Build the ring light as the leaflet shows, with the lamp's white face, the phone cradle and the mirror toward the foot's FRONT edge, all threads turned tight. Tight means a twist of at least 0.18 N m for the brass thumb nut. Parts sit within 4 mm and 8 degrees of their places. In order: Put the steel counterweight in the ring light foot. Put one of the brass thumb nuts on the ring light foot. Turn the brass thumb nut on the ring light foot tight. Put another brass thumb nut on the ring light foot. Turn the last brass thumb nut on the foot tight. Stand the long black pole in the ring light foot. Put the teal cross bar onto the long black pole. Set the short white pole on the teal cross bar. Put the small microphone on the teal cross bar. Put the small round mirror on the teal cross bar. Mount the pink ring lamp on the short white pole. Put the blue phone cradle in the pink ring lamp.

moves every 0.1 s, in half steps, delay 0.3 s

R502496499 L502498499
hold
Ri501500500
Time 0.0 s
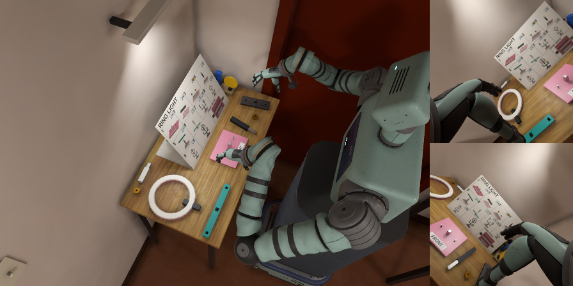C560 R551758462500600500407500536081t513490603i520589604m505590605e625762475 L516765382500600500593500464081t513510603i520411604m505411605e526750306

Rm501500500
Ri502500500m502500500
L502496496
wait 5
Li501500500
Lm501500500
Li502500500m502500500
hold
hold
hold
hold
R502502499500502500500i500499501
R502522512500514500500t500506501i500491501m500494500
R502542527500528500500t500511501i500487501m500488500
R502552531500534500500t500508501m500488500
R502554531503536501500t500505500i500497499m500495500
R503554533503536501500t500501500i500501500
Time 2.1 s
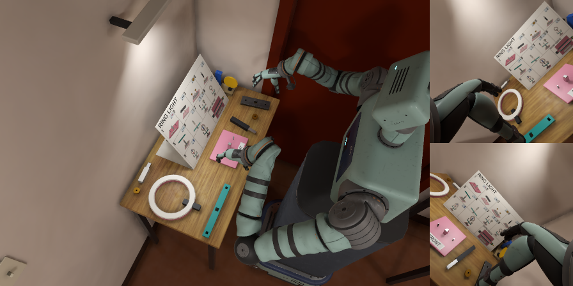C560 R551762464500600499410501543080t513492604i520584606m505587605e626763473 L516765382500600500593500464081t513510603i520411604m505411605e526750306

R503554533500536500500t500510501i500496501m500496500
R502552531500534500500t500502500i500499500m500498500
R502552531501534502500t500507501i500496500m500497500
R501554534503534501500t501515499i500492499m500493499
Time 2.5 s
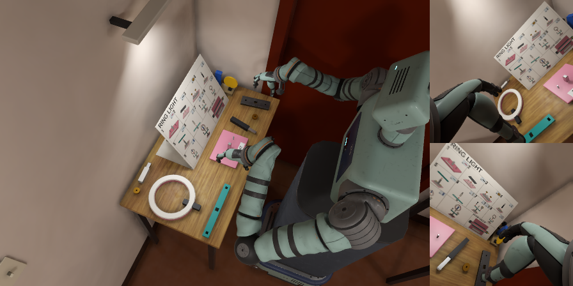C560 R551773471500600500423500563066t513499604i520577605m505579605e631769467 L516765382500600500593500464081t513510603i520411604m505411605e526750306

R501552534503534501500t500499500i500502500m501500500
R502552531500536500500t500495499m500501500
R502554531500536500500i500506500
R502552531503534501500
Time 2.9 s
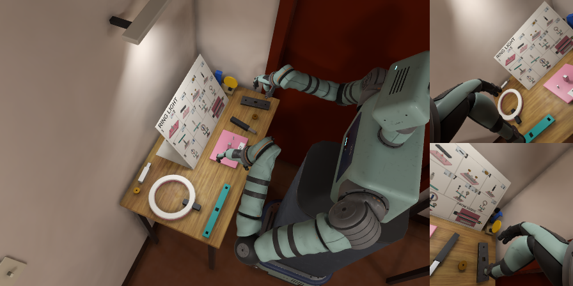C560 R551787480500600500445500583049t513511605i520571605m505573605e633771463 L516765382500600500593500464081t513510603i520411604m505411605e526750306

R502552531501534502500m500501500
R501552534500534500500e482504492
R501552534500534500500e478502494
R500552532501536502500e475502493
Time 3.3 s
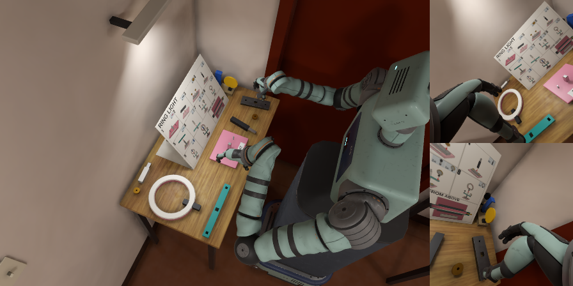C560 R551799487500600500469500595061t513503604i520576605m505576605e632774460 L516765382500600500593500464081t513510603i520411604m505411605e526750306

R503552533503536501500
R502552531502534499500
R502552531500534500500
R501550530501530502500
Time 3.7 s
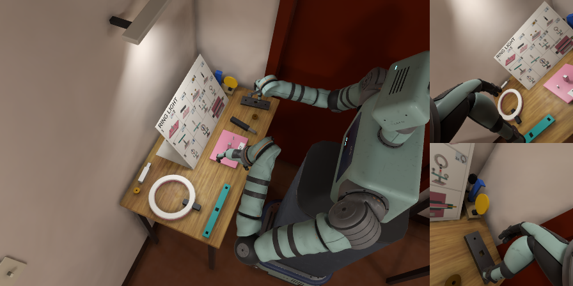C560 R551812495500600500496500600062t513502604i520577605m505576605e627775458 L516765382500600500593500464081t513510603i520411604m505411605e526750306

R502550524501524502500
R502550515500518500500
R502544508500510500500
R501526502
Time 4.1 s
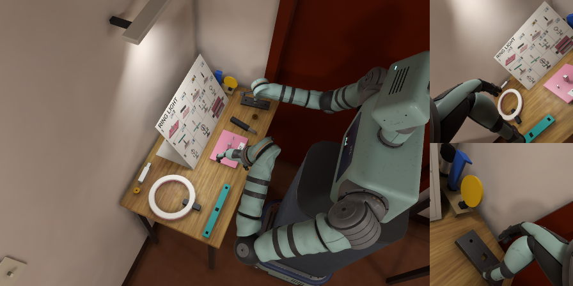C560 R551824502500600500520500598062t513502604i520577605m505576605e619774456 L516765382500600500593500464081t513510603i520411604m505411605e526750306

hold
hold
hold
hold
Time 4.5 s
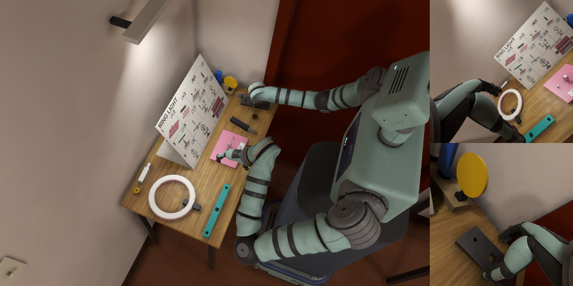C560 R551833504500600500526500596062t513502604i520577605m505576605e615773456 L516765382500600500593500464081t513510603i520411604m505411605e526750306

R502496499
R502494499
hold
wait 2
R506510494503502501500
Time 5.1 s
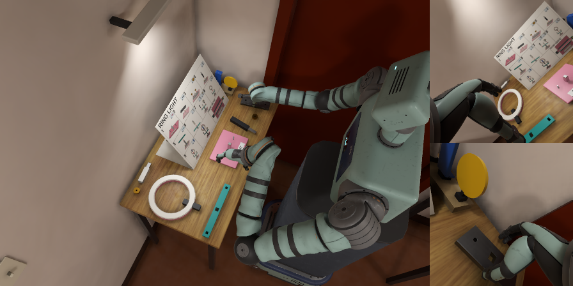C560 R551832504500600500526500597062t513502604i520577605m505576605e615773456 L516765382500600500593500464081t513510603i520411604m505411605e526750306

R509524492e501498502
R509526495
R504522500
R502512499
hold
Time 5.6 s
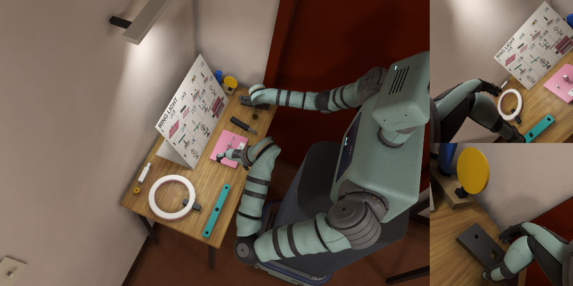C560 R552835503500600501527499596062t513502604i520577605m505576605e615773456 L516765382500600500593500464081t513510603i520411604m505411605e526750306

hold
hold
Rt500506500i500495500m500495500
hold
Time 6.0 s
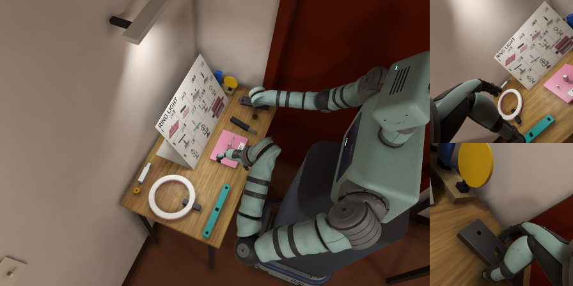C560 R553838503500600501527499596061t513502604i520577605m505576605e615773456 L516765382500600500593500464081t513510603i520411604m505411605e526750306

Ri500495500
Rt500506500i500495500m500495500
Rt500506500i500495500m500495500
Rt500506500i500495500
Rt500506500i500495500m500495500
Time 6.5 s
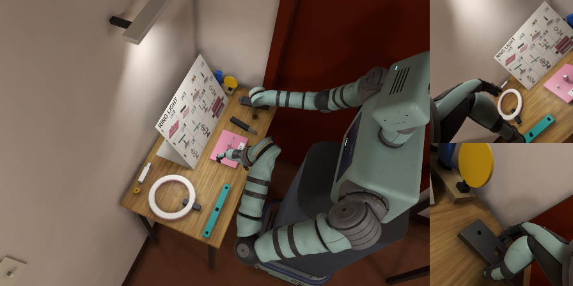C560 R553838503500600501527499596056t513505604i520572605m505573605e615773456 L516765382500600500593500464081t513510603i520411604m505411605e526750306

Ri500495500m500495500
Rt500501500i500495500
Ri500495500m500495500
Ri500495500m500501500
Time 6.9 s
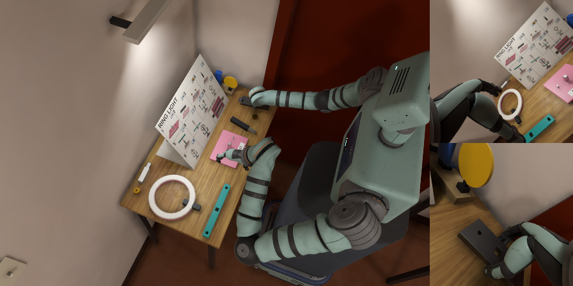C560 R553838503500600501527499596049t513507604i520568605m505569605e615773456 L516765382500600500593500464081t513510603i520411604m505411605e526750306

Rt501514499i499495499m500495499
Rt502528495i499489498m500490497
Rt503538490i498483496m499484495
hold
Rt503537490i499481496m499482495
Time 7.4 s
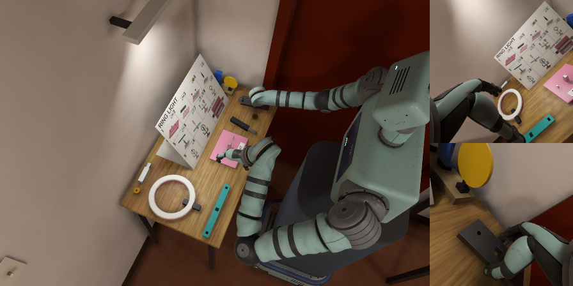C560 R553838503500600501527499596044t513508604i520565605m505565605e615773456 L516765382500600500593500464081t513510603i520411604m505411605e526750306

hold
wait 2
R500480496500498500500
R495460487500494500500
R486452471500482500500
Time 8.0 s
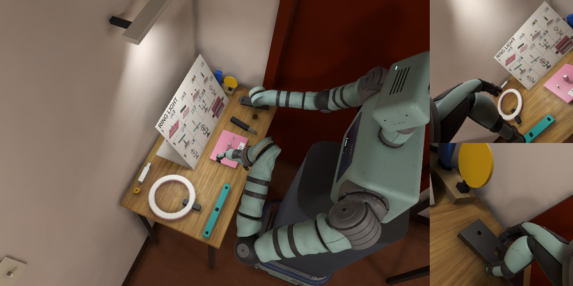C560 R553838503499600501527499596042t513510604i520564605m505564605e615773456 L516765382500600500593500464081t513510603i520411604m505411605e526750306

R478456453500472500500
R474454443500466500500
R471456441500464500500e512502500
R469462442500464500500e507500505
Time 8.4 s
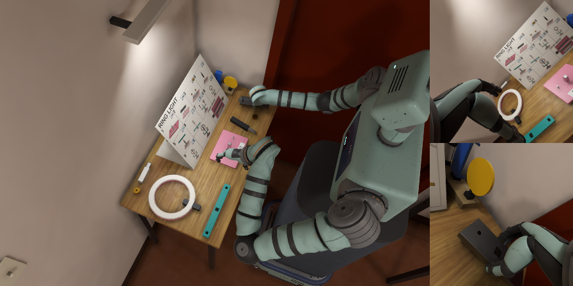C560 R550832499500600500518500598042t513510605i521565606m505565605e617774455 L516765382500600500593500464081t513510603i520411604m505411605e526750306

R469466442500464500500e504500502
R469470442500464500500e501500502
R469472442498464501500e498498504
R471474441498464501500e497496506
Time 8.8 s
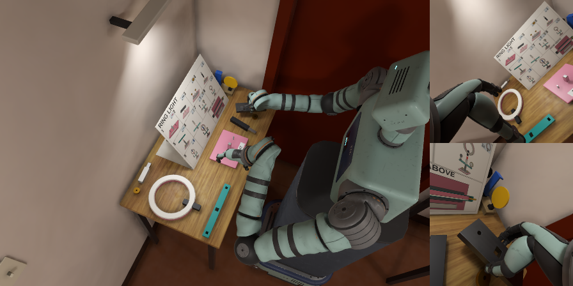C560 R543825486500600500490500600042t513510605i521565606m505565605e621775454 L516765382500600500593500464081t513510603i520411604m505411605e526750306

R471476441498464501500
R469480442498464501500
R469482442500464500500
R471484441500464500500
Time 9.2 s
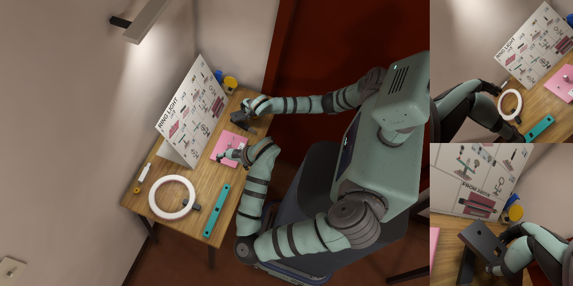C560 R537820473500600500464500593042t513510605i521565606m505565605e621775455 L516765382500600500593500464081t513510603i520411604m505411605e526750306

R472484442498464501500
R472488442498464501500e480490514
R471490441498464501500e476488514
R470492443498464501500
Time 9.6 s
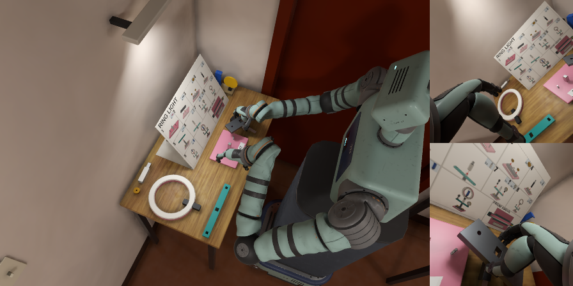C560 R530818461500600500439500580042t513510605i521565606m505565605e618774456 L516765382500600500593500464081t513510603i520411604m505411605e526750306

R470494443498464501500
R472496442500464500500
R473498449500468500500
R481512463498476501500
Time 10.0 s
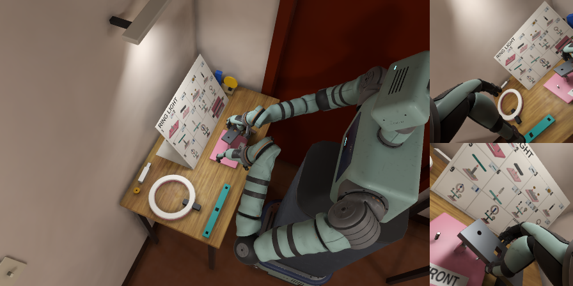C560 R523818448500600499420500560042t513510605i521565606m505565605e614772458 L516765382500600500593500464081t513510603i520411604m505411605e526750306

R489522476498486501500
R496512489498494501500
R501498497
hold
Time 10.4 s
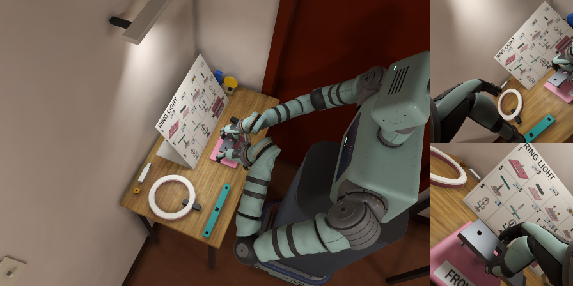C560 R517821438500600499409501541042t513510605i521565606m505565605e608771457 L516765382500600500593500464081t513510603i520411604m505411605e526750306

hold
hold
hold
hold
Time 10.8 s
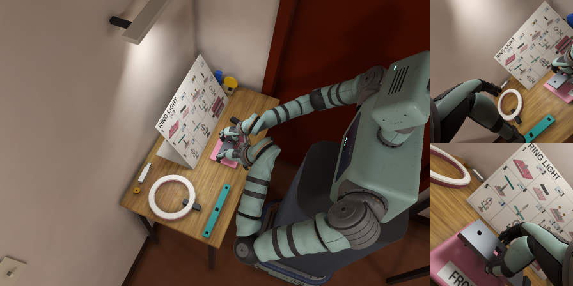C560 R517822438500600498408501540042t513510605i521565606m505565605e608771457 L516765382500600500593500464081t513510603i520411604m505411605e526750306

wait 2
R503496498503500501500
R505498497505500501500
hold
R502496499
R502496499
R502498499
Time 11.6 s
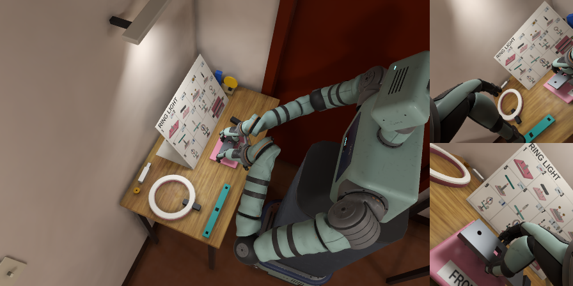C560 R517823438500600500408499540042t513510605i521565606m505565605e608771456 L516765382500600500593500464081t513510603i520411604m505411605e526750306

R502500499
R502502499
R502506499e492496502
R502512499
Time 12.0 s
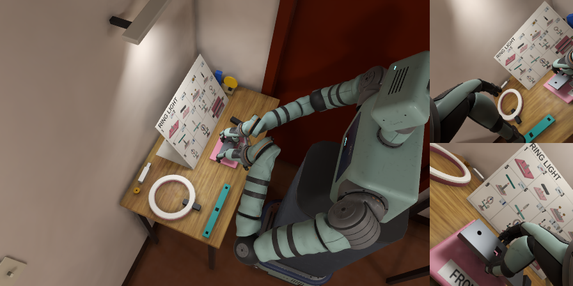C560 R517824438499600501408499540042t513510605i521565606m505565605e608771456 L516765382500600500593500464081t513510603i520411604m505411605e526750306

R502514499
R503514498
R503514498
R502516499
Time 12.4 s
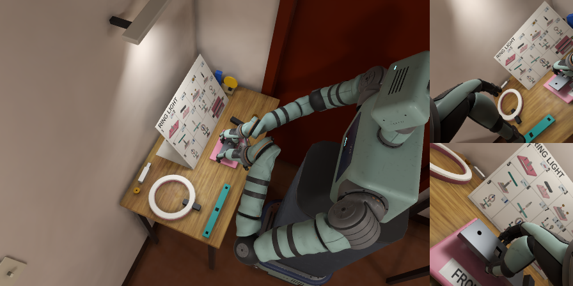C560 R517827438499600501408499540042t513510605i521565606m505565605e607771456 L516765382500600500593500464081t513510603i520411604m505411605e526750306

R502516499
R502512499
R502504499
hold
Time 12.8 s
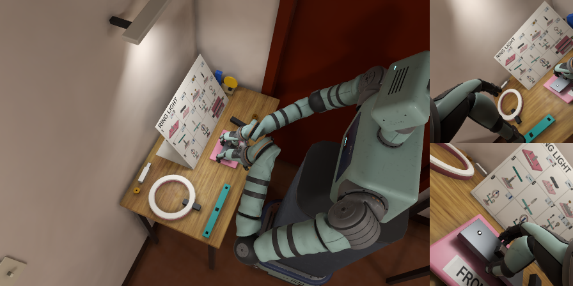C560 R517832438499600501408499540042t513510605i521565606m505565605e607771455 L516765382500600500593500464081t513510603i520411604m505411605e526750306

hold
R503500501t501519497i498490499m500491498
Rt499500500i500499500m500499500
Rt500499500i500501500m500501500
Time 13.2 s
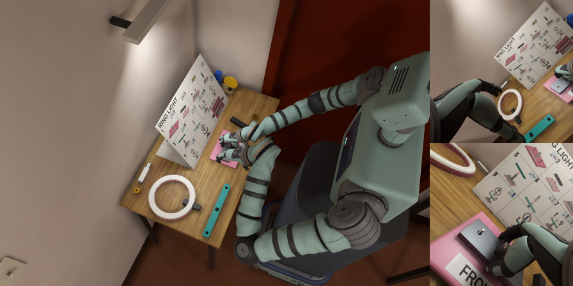C560 R517834437499600501408499540042t513510605i521565606m505565605e607772454 L516765382500600500593500464081t513510603i520411604m505411605e526750306

Rt500499500i501502500m500502500
Rt500499500i500503500m500503500
Rt500498500i500503500m500503500
Rt500493500i500509500m500509500
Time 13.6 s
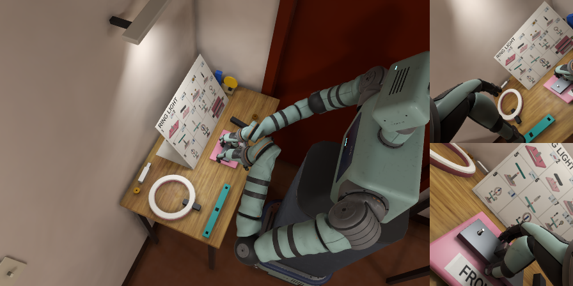C560 R517835438499600501408499540046t512508605i521566606m505566605e607772454 L516765382500600500593500464081t513510603i520411604m505411605e526750306

Rt501492499i500511499m500512499
Ri500507499m500512499
Ri499502499m500509499
Rt500499500i499499500
Rt500503501i499498501m500499501
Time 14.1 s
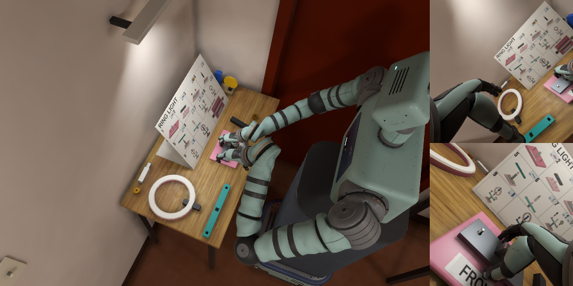C560 R517835438499600501408499540058t512503605i521574606m505573605e607772454 L516765382500600500593500464081t513510603i520411604m505411605e526750306

Rt500510501i500496501m500494501
Rt500516500i500493500m500490500
R502484499t501522499i500490500m500488500
R502458499m500490499
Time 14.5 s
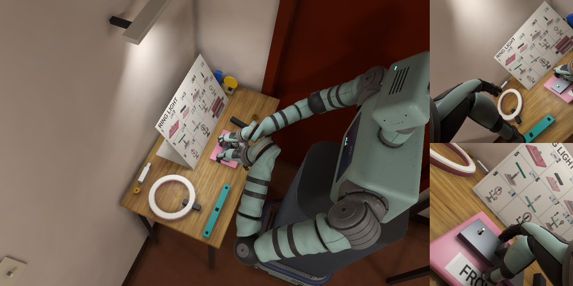C560 R517835438499600501408499540065t513500604i520576605m505581605e607772454 L516765382500600500593500464081t513510603i520411604m505411605e526750306

R506436510t500492500i500506500m500503501
R513432531t499486500e517484538
R526442557t499485500e528478553
R536454579e539474561
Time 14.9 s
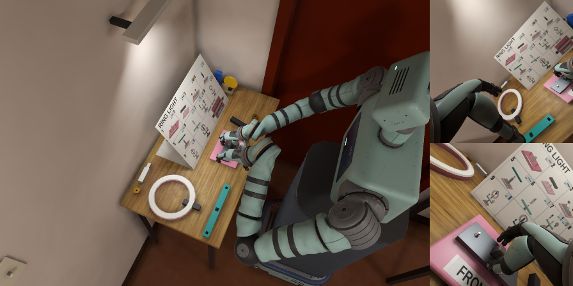C560 R518829438499600501408499540036t514519604i520566606m505568605e607772455 L516765382500600500593500464081t513510603i520411604m505411605e526750306

R533472569
R516486532
hold
hold
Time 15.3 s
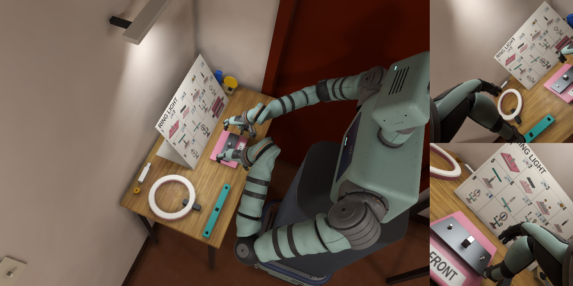C560 R523818451499600501408499540059t513504604i520575605m505575606e614767466 L516765382500600500593500464081t513510603i520411604m505411605e526750306

hold
R502498499
L503498501
R503508501e507534473 L503508501e480482493
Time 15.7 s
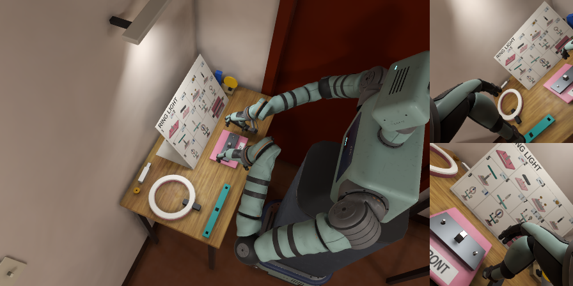C560 R524817453499600501408499540059t513503604i520575605m505575606e616766468 L516765382500600500593500464081t513510603i520411604m505411605e526750306

R502524499e516570443 L502524499e459466484
R501534497e514586432 L501534497e453464486
R499528498e510578432 L500528496e457460490
R502514499e505556433 L501512497e465450495
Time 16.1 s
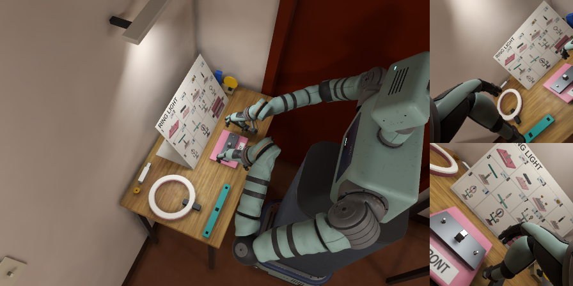C560 R524819454499600500408499540059t513503604i520575605m505575606e617769466 L517767382500600500593500464081t513510603i520411604m505411605e524749305

Re502528451 L502498499e480456498
hold
hold
R502498499
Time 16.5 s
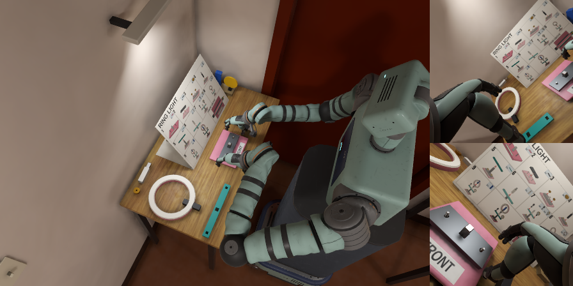C560 R524825453500600500408500540059t513503604i520575605m505575606e620785451 L516772382500600500593500464081t513510603i520411604m505411605e515740303

hold
B503500495
B513502482
B524503466
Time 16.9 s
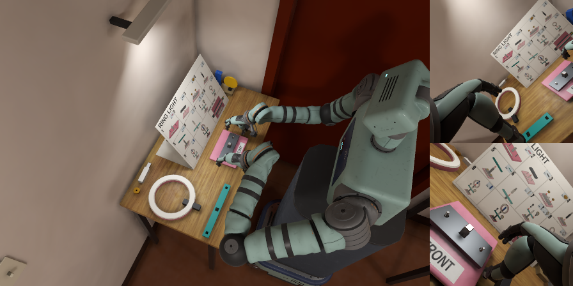C560 R525825453499600501408499540059t513503604i520575605m505575606e620786449 L516772382500600500593500464081t513510603i520411604m505411605e514737303

B535503451
B542503440
B546504435
B546504435
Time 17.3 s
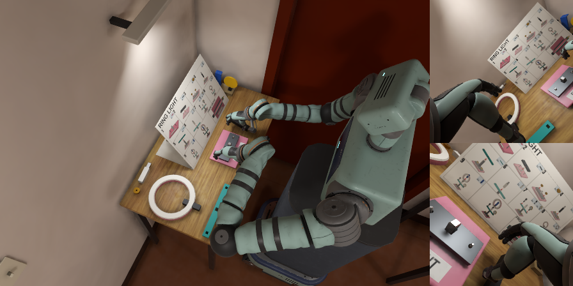C560 R525824461499600501412498547059t513503604i520575605m505575606e619786450 L512771390500600500590500457081t513510603i520411604m505411605e506737310

B542503441
B534503451
B524503465
B513501481
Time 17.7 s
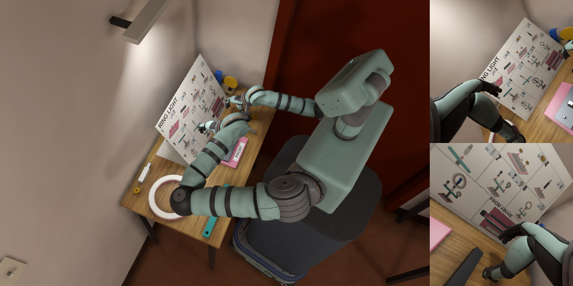C560 R525825482500600501421500561059t513503604i520575605m505575606e617786454 L499772414501600500582499442081t513510603i520411604m505411605e479737338

hold
B498499503
R497500503 L497500503 B494498510
B491497515
